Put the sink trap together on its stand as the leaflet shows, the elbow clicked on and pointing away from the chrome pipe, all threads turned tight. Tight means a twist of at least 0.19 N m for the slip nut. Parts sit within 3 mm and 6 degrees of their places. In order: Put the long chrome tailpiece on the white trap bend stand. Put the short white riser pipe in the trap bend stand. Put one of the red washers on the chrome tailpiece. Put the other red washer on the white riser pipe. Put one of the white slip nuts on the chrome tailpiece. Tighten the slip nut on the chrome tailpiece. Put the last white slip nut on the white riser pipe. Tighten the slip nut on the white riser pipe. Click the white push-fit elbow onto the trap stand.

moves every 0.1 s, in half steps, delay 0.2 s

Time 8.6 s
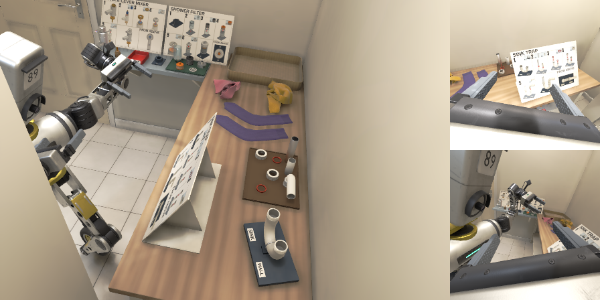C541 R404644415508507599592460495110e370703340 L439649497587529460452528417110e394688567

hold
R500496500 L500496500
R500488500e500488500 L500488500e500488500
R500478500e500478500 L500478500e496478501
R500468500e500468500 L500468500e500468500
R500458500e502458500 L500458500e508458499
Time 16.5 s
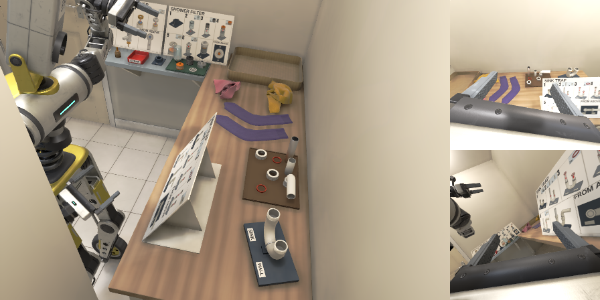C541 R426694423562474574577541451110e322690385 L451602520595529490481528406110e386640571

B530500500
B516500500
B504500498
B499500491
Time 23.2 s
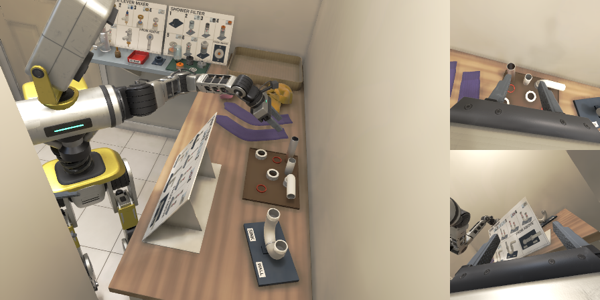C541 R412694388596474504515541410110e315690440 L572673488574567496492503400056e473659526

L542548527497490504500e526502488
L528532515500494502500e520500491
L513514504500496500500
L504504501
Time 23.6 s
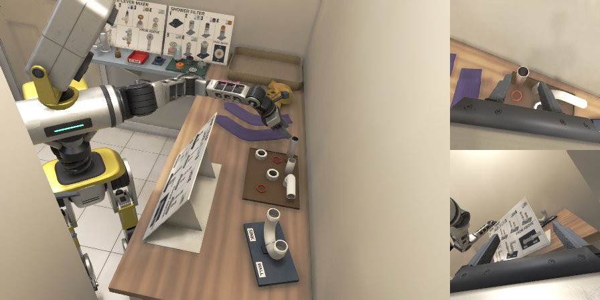C541 R412694388597474504515541410110e315690440 L584688497571570503504500400056e480660523

hold
hold
L510514500
L520530501
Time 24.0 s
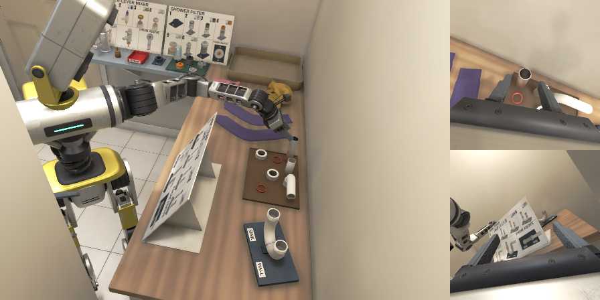C541 R412694388596474504515541410110e315690440 L585690497571570504505500400056e480660523

L526540502
L526542502
L522540502e514510488
L520536501
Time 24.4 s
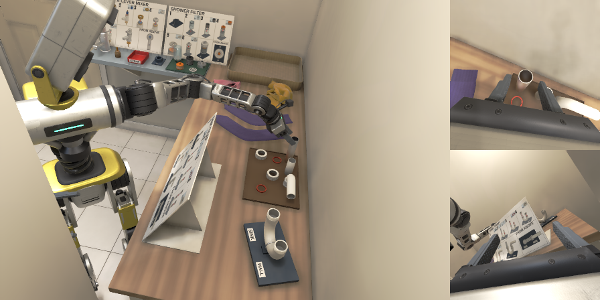C541 R412694388596474504515541410110e315690440 L590698497571570504505500400056e484660521

L518530501
L514524502
L508514501498500500500
L502506498
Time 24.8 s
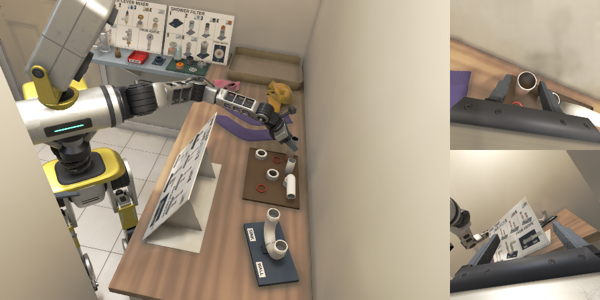C541 R412694388596474504515541410110e315690440 L594705498571570504505500400056e487661518

L500502500
hold
hold
L500500500500500500460
L500500500500500500460
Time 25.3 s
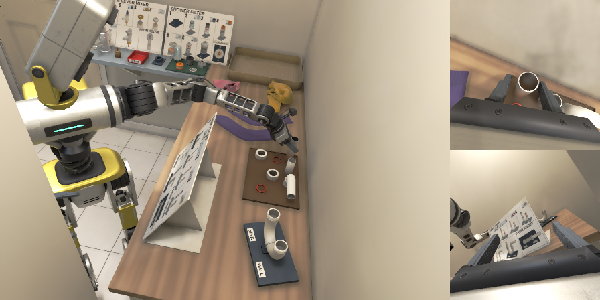C541 R412694388596474504515541410110e315690440 L595705498571570503505499400056e487661518

L500500500500500500460
L500500500500500500490
L500496500500500500490
L500480500500500500490
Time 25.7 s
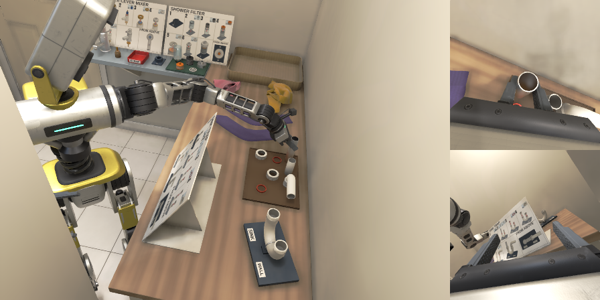C541 R412694388596474504515541410110e315690440 L595705498571570503505499400031e487661518

L500460498
L498452498
L498454500e500496502
L500472500
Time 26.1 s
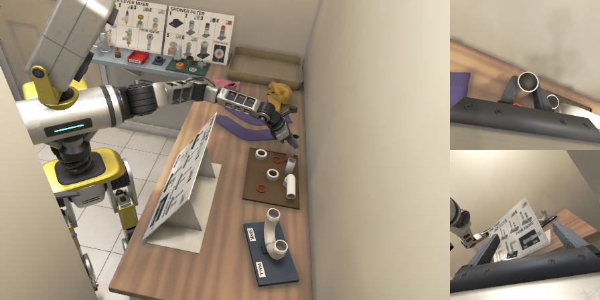C541 R412694388596474504515541410110e315690440 L595701497571570503505499400031e487660519

hold
hold
hold
L493478493500502500500
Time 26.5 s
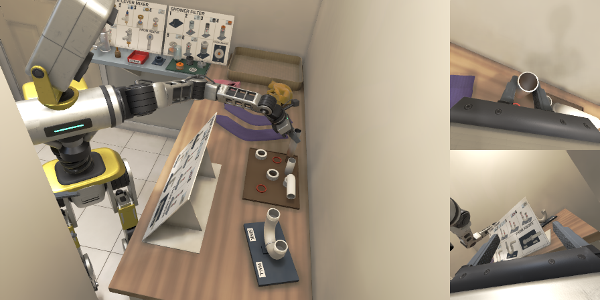C541 R412694388596474504515541410110e315690440 L595695497571570503505499400031e487659519

L485454479500504500500
L473440457500506500500
L464436437500508500500e493496505
L458442424502512500500e498498502
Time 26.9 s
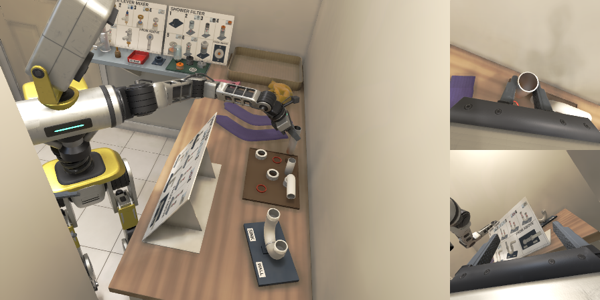C541 R412694388596474504515541410110e315690440 L592688494571570501503499400031e487658520

L455448416500514500500e502496500
L454456407500516500500e509494497
L455462404500518500500e515492492
L457466402500518500500e522488489
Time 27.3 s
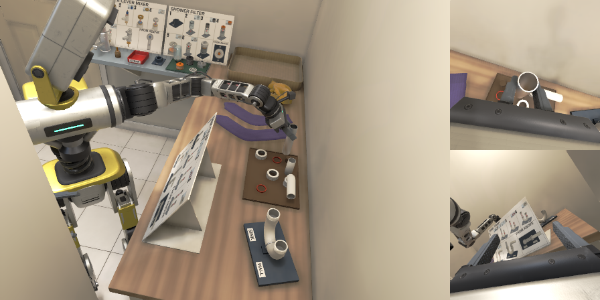C541 R412694388596474504515541410110e315690440 L582676477571570495494500400031e486657520

L458470400500518500500e529488484
L459472400500518500500
L461474401500516500500
L463476403500512500500
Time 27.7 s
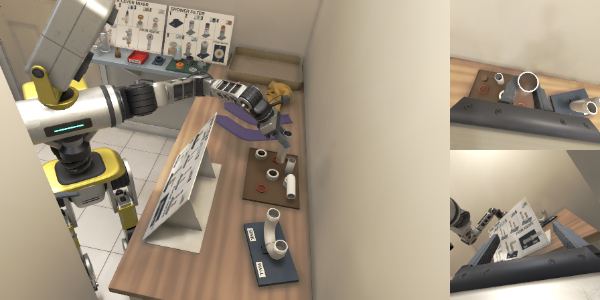C541 R412694388596474504515541410110e315690440 L572669455570570486480500402031e491655518

L468476410500508500500
L479480430500506500500
L487486453
L494492477
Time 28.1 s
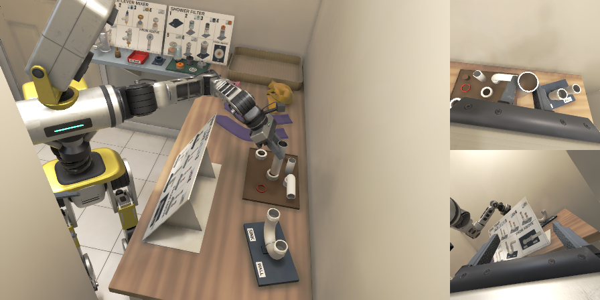C541 R412694388596474504515541410110e315690440 L564663435569570480472500404031e500648511

hold
hold
hold
hold
L499502480
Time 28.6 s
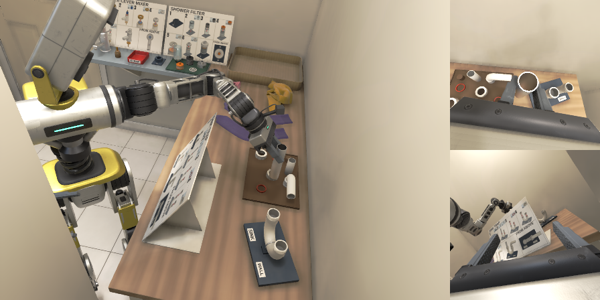C541 R412694388596474504515541410110e315690440 L563662431569570480471500404031e504645507

L499504455
L497504431
L496502414
L497502408
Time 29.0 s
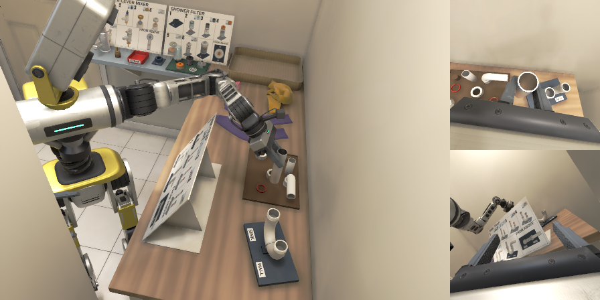C541 R412694388596474504515541410110e315690440 L563663424569570480471500404031e507643504

L497502408
L494504422
L495508441e518476450
L499514467e508484473
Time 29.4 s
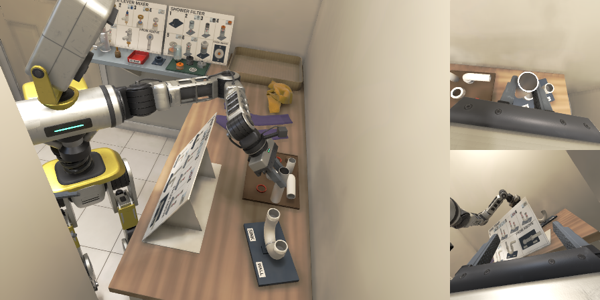C541 R412694388596474504515541410110e315690440 L562663404569570480471500404031e516635488

L500518488
L498514498
hold
hold
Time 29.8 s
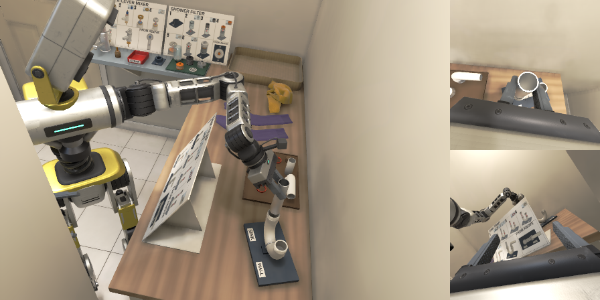C541 R412694388596474504515541410110e315690440 L561667398569570480471500404031e519632481

hold
L500506500
L500512500
L500516500
L500518500
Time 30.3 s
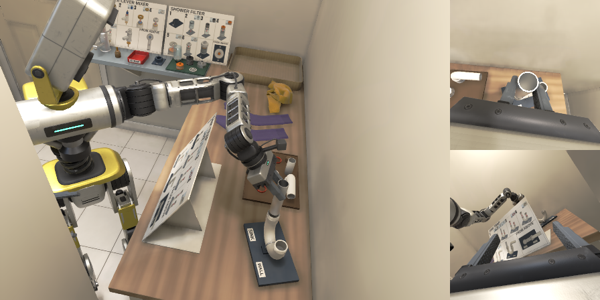C541 R412694388596474504515541410110e315690440 L561668398569570480471500404031e519632481

L500524500
L500532500
L500530500
L500520500
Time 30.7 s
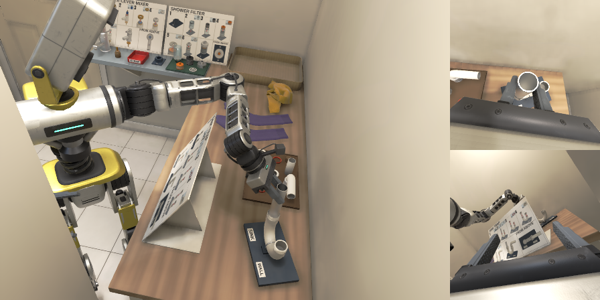C541 R412694388596474504515541410110e315690440 L561673397569570480471500404031e519633481

L500510500
hold
hold
L500500500500500502521
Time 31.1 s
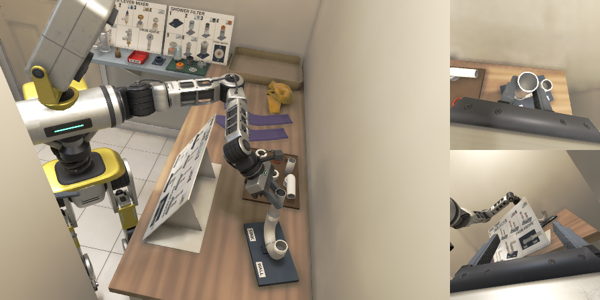C541 R412694388596474504515541410110e315690440 L561677397569570480471500404031e519634481

hold
hold
hold
L491490503
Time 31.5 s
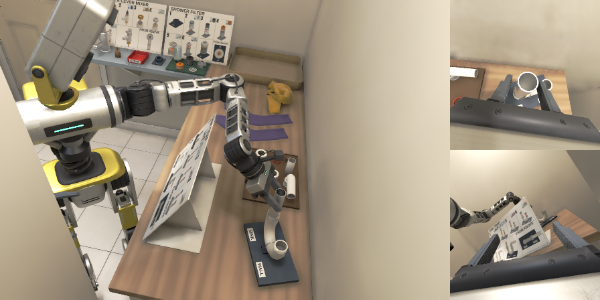C541 R412694388596474504515541410110e315690440 L561677397568570479471500404052e519634481

L481474505
L472460508
L468452509
L472458520
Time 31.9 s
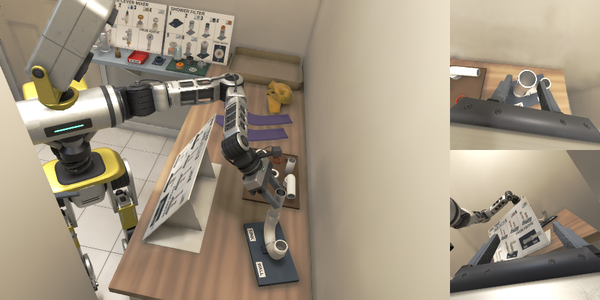C541 R412694388596474504515541410110e315690440 L558673398568570479471500404052e519634481

L486472536
L503484557
L515494580
L523500593
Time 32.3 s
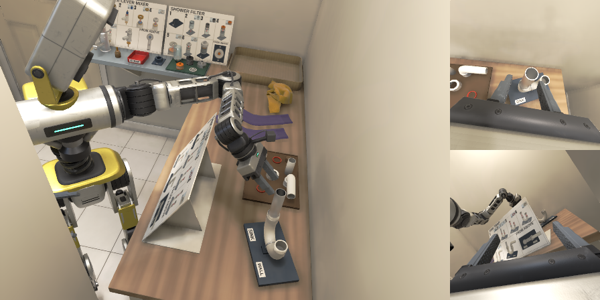C541 R412694387596474504515541410110e315690440 L554665405568570479471500404052e517634486

L527506598
L529512596e445546566
L531518594e442546559
L531522594500500500503e441542551
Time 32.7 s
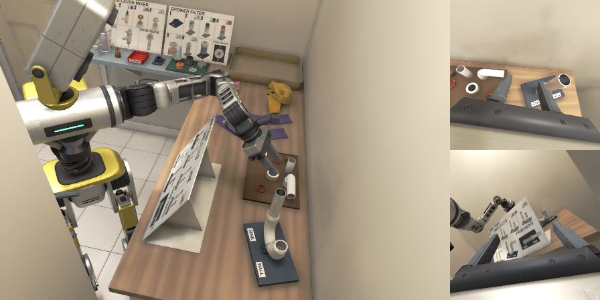C541 R412694388596474504515541410110e315690440 L561666428568570479471500404052e505645507

L531526594e440536547
L532530592500498500500e446530536
L532536590e449524530
L530542588e451522527
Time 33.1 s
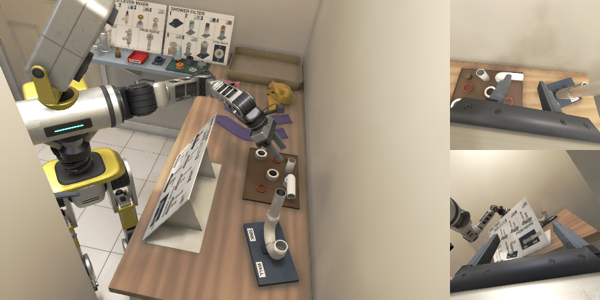C541 R412694388596474504515541410110e315690440 L567671446568570479471500404055e495652515

L529546586e456518521
L530552580e463516516
L530560576e472514510
L530566568e481512505
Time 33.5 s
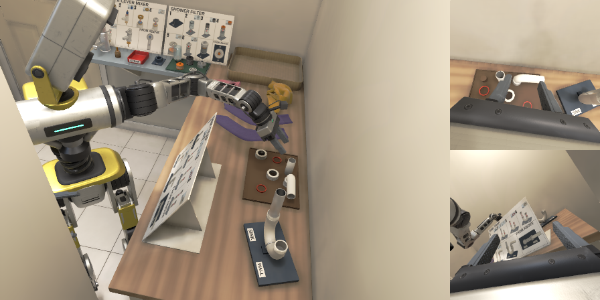C541 R412694388596474504515541410110e315690440 L574680465568570480472500404055e484657521

L528570555e490512500
L524564540e498510498
L517548521e505508495
L511528508
